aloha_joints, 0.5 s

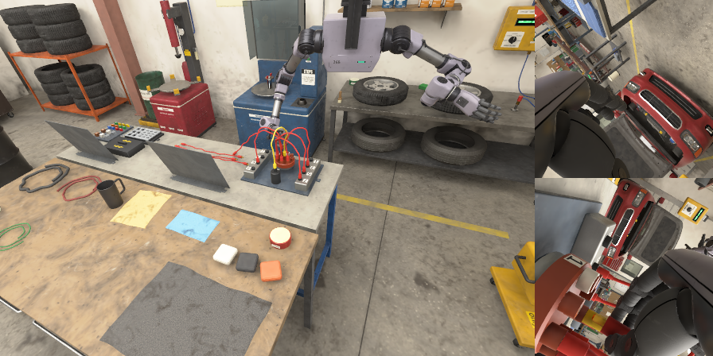R joints -41 30 76 -32 64 -48, 240 -342 141, 96 17 -20, -18 98 -2, 12, tips 16 31 124, 21 58 125, 5 57 125, -12 43 55, -28 40 51. L joints -27 62 131 -18 -101 0, 319 585 446, -25 95 -18, -93 -19 30, 96, tips 15 12 123, 26 -105 124, 5 -106 125, -16 -106 122, -40 -102 103. Torso joints 693. Base. Camera 1628 20 1019, -75 -25 -61, -26 96 -8
[-0.469, 1.080, 2.284, -0.311, -1.760, -0.005, 1.00, 0.015, 0.012, 0.123, 0.026, -0.105, 0.124, 0.005, -0.106, 0.125, -0.016, -0.106, 0.122, -0.040, -0.102, 0.103, -0.708, 0.526, 1.322, -0.564, 1.117, -0.839, 0.12, 0.016, 0.031, 0.124, 0.021, 0.058, 0.125, 0.005, 0.057, 0.125, -0.012, 0.043, 0.055, -0.028, 0.040, 0.051, 0.693, 0.000, 0.000, 0.000]

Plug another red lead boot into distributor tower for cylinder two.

[-0.469, 1.080, 2.284, -0.311, -1.760, -0.006, 1.00, 0.015, 0.012, 0.123, 0.026, -0.105, 0.124, 0.005, -0.106, 0.125, -0.016, -0.106, 0.122, -0.040, -0.102, 0.103, -0.710, 0.527, 1.324, -0.563, 1.116, -0.839, 0.00, 0.017, 0.053, 0.116, 0.020, 0.046, 0.120, 0.005, 0.047, 0.120, -0.012, 0.043, 0.055, -0.027, 0.040, 0.051, 0.693, 0.000, 0.000, 0.000]
